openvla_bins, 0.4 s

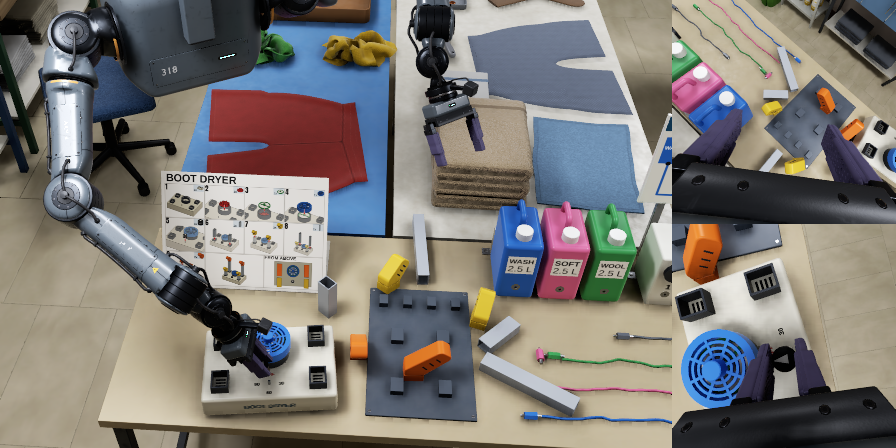R -157 305 1697, 46 66 59, -8 69 -72, 27. L 274 -156 1731, 32 93 17, -86 36 -37, 94. Base. Camera 2383, 0 -72 -69

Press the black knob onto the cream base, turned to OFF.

137 140 141 128 111 111 0 128 128 128 128 128 128 255 128 128 128
